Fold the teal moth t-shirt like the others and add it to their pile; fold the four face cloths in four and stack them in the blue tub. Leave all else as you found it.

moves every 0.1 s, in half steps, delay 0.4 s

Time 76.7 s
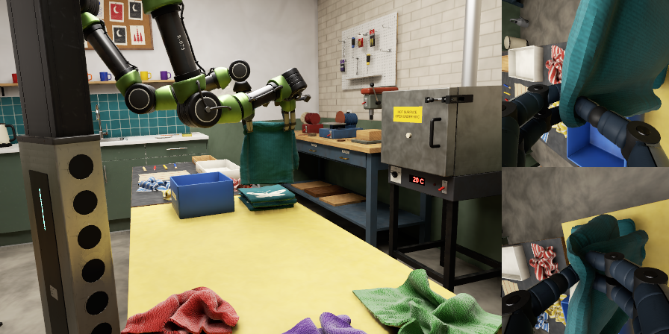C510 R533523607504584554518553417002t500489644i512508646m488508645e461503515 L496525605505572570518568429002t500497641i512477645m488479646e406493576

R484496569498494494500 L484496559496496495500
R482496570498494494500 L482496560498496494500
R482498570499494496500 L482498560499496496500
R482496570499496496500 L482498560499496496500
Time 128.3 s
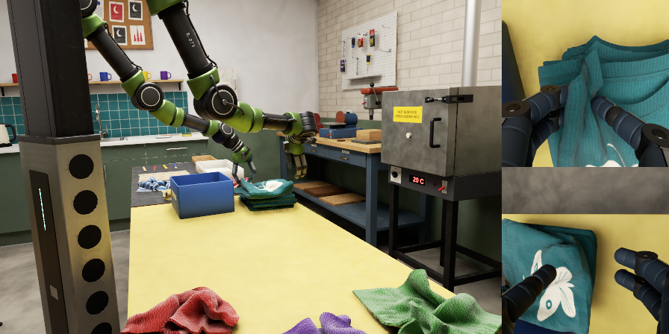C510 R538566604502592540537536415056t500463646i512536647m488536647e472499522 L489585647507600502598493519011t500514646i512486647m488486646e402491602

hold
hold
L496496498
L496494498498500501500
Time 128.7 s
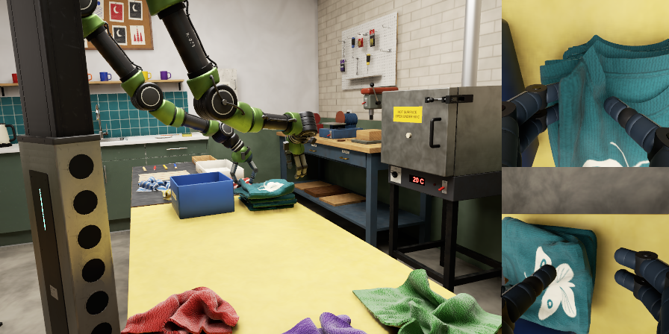C510 R538566604502592540537536415056t500463646i512536647m488536647e472499522 L489584647506600501598494519041t500530646i512472647m488471646e402491602

L493490498500500503500
L493482498499500506500
L490474497499502506500
L490466497499504508500
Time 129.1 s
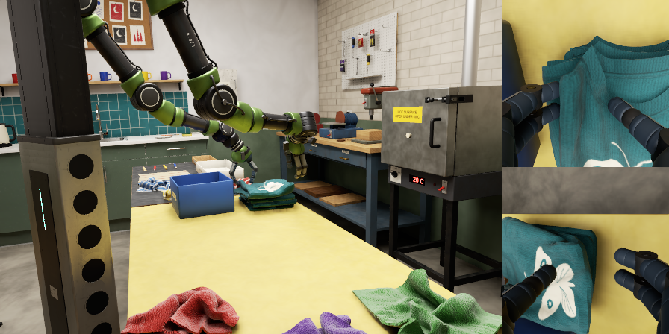C510 R538566604502592540537536415056t500463646i512536647m488536647e472499522 L489584647506600502598494519044t500531646i512470647m488470646e402491602

L492460499498506507500
L493458500499508506500
L492458503500510503500
L491460504500512500500
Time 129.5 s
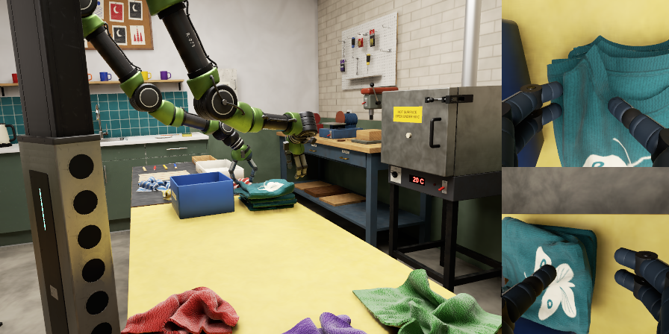C510 R538566604502592540537536415056t500463646i512536647m488536647e472499522 L488581647503600501598497518044t500531646i512470647m488470646e400492601

L492460506500512500500
L494460505500512500500
L494462505500510500500
L495466504500510500500
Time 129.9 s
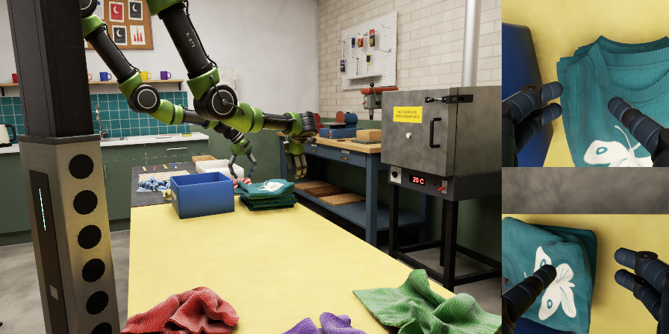C510 R538566604502592540537537415056t500463646i512536647m488536647e472499522 L487575647500600500599500514044t500531646i512470647m488470646e399493600

L495474504500508500500
L496480501
L496488501
hold
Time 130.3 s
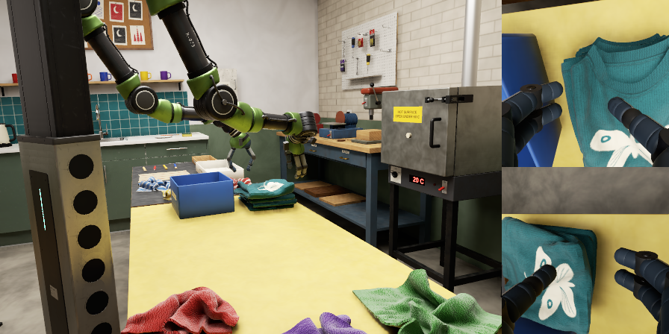C510 R538566604502592540537536415056t500463646i512536647m488536647e472499522 L486568648500600500600500507044t500531646i512470647m488470646e397494600

hold
hold
hold
hold
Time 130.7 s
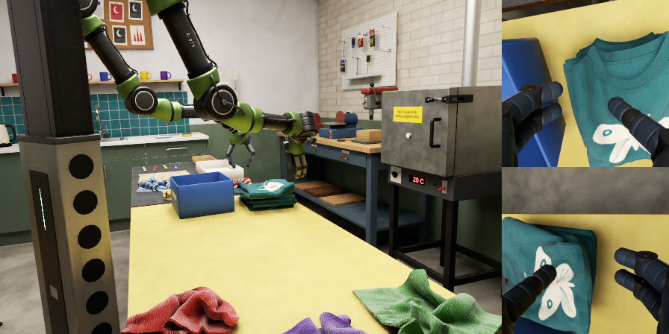C510 R538566604502592540537536415056t500463646i512536647m488536647e472499522 L486565648500600501600500504044t500531646i512470647m488470646e396494600

L500500500
hold
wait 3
L496498501
L493498500 B500500498
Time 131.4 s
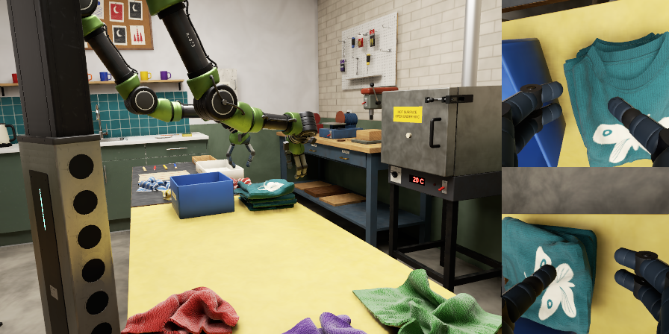C510 R538566604502592540537536415056t500463646i512536647m488536647e472499522 L486565649500600500600500504044t500531646i512470647m488470646e397494600

L490498503 B500501497
L488498504500498500500 B501501495
L486498505 B501501494
L483498508500496500500 B501501493
L482498509500496500500 B501502492
L478498511500494500500 B502502490
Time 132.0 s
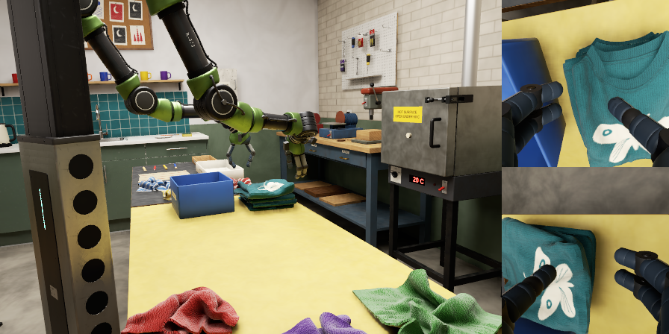C510 R539566603502592540537537414056t500463646i512536647m488536647e472499521 L486565649500600500600500503044t500531646i512470647m488470646e397495601

L476498511 B502503489
L473498514500494500500 B502503488
L470498514500494500500 B501503487
L469498515500492500500 B502503485
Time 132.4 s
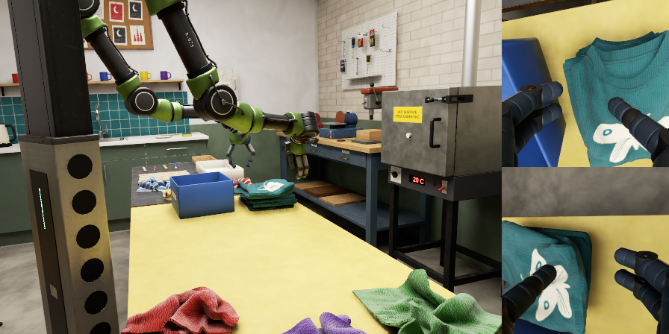C510 R540566601503592540535537414056t500463646i512536647m488536647e472499520 L486565648500600500600500503044t500531646i512470647m488470646e396495601

L466498515500492500500 B502503484
L465500517500492500500 B502503483
L462500517500492500500 B502503483
L459498520500490500500 B503504482
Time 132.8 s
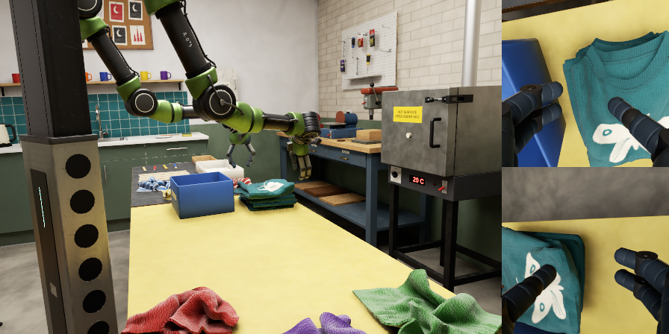C510 R542566597504592540532536413056t500463646i512536647m488536647e472499519 L486565649500600500600500503044t500531646i512470647m488470646e396497601

L457498521500490500500 B503504481
L455500523500490500500 B503504480
L456498523500490500500 B503504479
L452498523500490500500 B503505478
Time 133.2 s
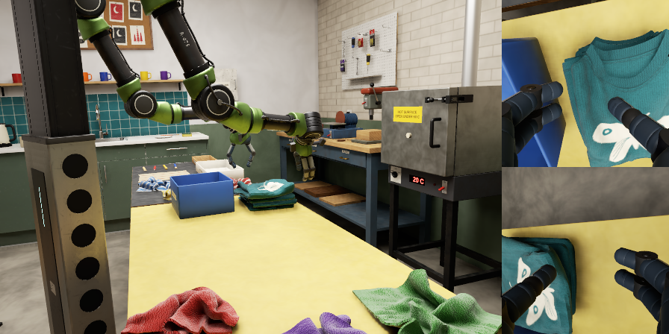C510 R546566589506592540527537411056t500463646i512536647m488536647e471499516 L486565648500600500600500503044t500531646i512470647m488470646e395499602

L452498523500488500500 B503505477
L450500524500488500500 B503505477
L450500525500488500500 B503505476
L448498526500488500500 B503505476
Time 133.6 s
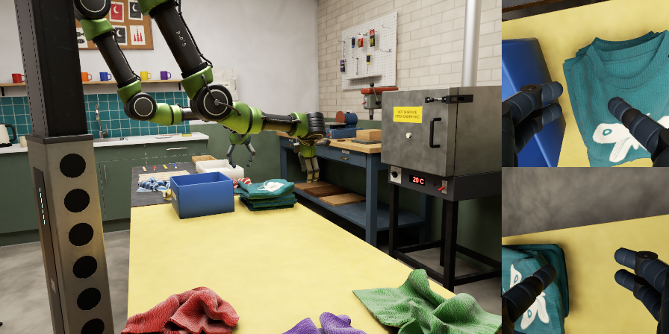C510 R549566582509592539522536409056t500463646i512536647m488536647e470499512 L486565648500600500600500503044t500531646i512470647m488470646e395501603

L447498526500488500500 B504505476
L446498528500488500500 B504505475
L446500526500486500500 B504505475
L447500527500486500500 B503505475
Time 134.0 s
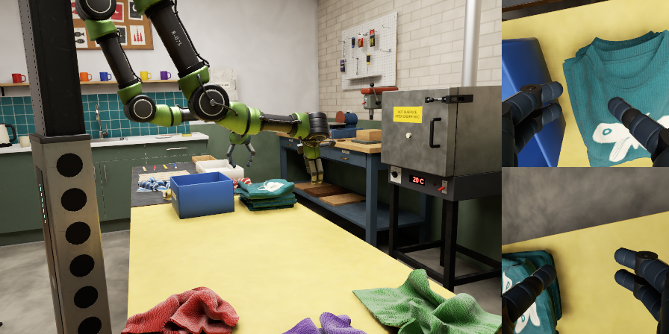C510 R551566574511592538516537408056t500463646i512536647m488536647e468499510 L486565648500600500600500503044t500531646i512470647m488470646e394502603

L444500526500486500500 B504505475
L445498527502488501500 B504505474
L443498527502488501500 B504505474
L447498528502488501500 B503505474
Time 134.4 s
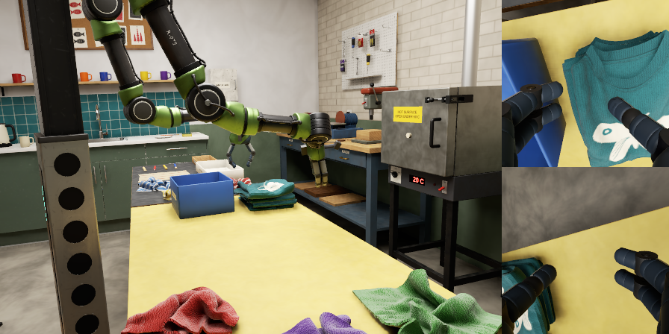C510 R554566564514592538509536407056t500463646i512536647m488536647e467499507 L486565649500600500600500503044t500531646i512470647m488470646e394504604

L446498528500486500500 B503505475
L447500527500486500500 B503505475
L446500527500488500500 B504505476
L447500526500488500500 B504505476
